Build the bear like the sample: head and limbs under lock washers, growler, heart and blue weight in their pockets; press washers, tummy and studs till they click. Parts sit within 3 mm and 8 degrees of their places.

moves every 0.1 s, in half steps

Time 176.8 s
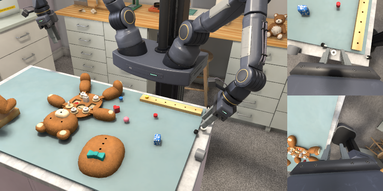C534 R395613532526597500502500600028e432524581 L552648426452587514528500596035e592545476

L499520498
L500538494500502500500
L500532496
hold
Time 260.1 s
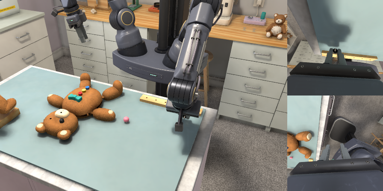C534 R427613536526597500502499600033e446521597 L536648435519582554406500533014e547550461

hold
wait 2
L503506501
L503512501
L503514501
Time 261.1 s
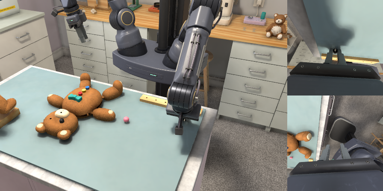C534 R427613536526597500502499600033e446521597 L537651435519582554406500533014e547552459

hold
hold
L501500502500500500514
hold
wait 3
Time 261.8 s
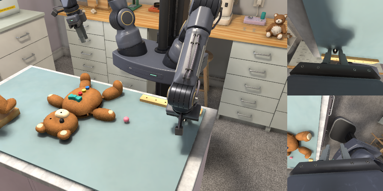C534 R427613536526597500502499600033e446521597 L536652435519582554406500533028e547553459

hold
L499482498493500503500
L497454493482500508500
L495450489468500511500
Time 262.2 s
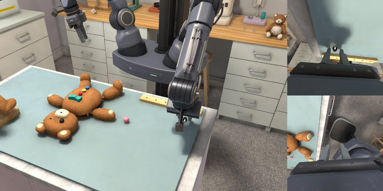C534 R427613535526597500502499600033e446521597 L536648434517585549406500533028e549548462

L494474485461500514500
L495496487468500511500
L497500493483500507500
hold
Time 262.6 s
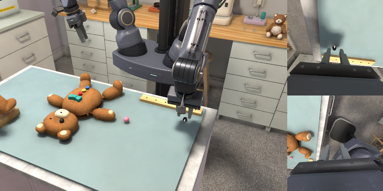C534 R427613536526597500502499600033e446521597 L535644432510595529406500533028e553539470

L503500501500500500500
hold
L501498502
L501498502500500500488
hold
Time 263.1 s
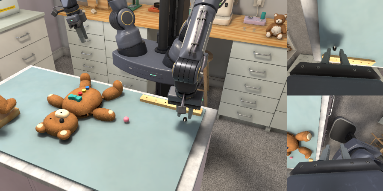C534 R427613536526597500502499600033e446521597 L535644431510595529406500533028e553539470

hold
hold
L501502502
L502516499
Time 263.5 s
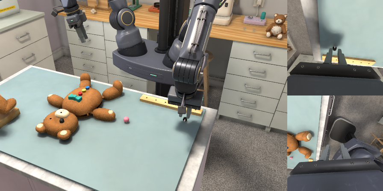C534 R427613536526597500502499600033e446521597 L535645431510595529406500533016e553539470

L504532498
L502534499
L501528502
L501514502
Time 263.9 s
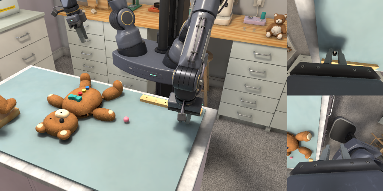C534 R427613536526597500502499600033e446521597 L535651431510595529406500533016e552542467

hold
hold
L501500502
R501500502500500500495 L501500502500500500484
hold
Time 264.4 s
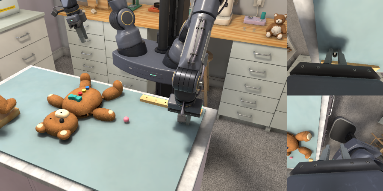C534 R427613536526597500502499600033e446521597 L535652431510595529406500533016e552543467

hold
R501498502 L501498502
hold
hold
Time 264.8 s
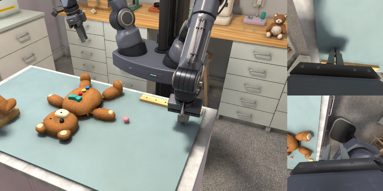C534 R427613536526597500502499600028e446521597 L535652431510595529406500533004e552543467

R502496499 L499494503500498500500
R512480482499504498500 L491474504502494499500
R521464458500508494500 L480452509506486498500
R536468426498512490500 L452436516514466496500
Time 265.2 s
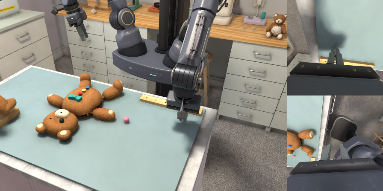C534 R429609531528596499505499600028e445521596 L533647432509595531404500528004e552541468

R547484400499518487500 L424434526523448497500
R554494386498520486500 L406438529526438500500
R554498386496520486500 L402444530527436502500
R556500385496520486500 L400444531526434504500
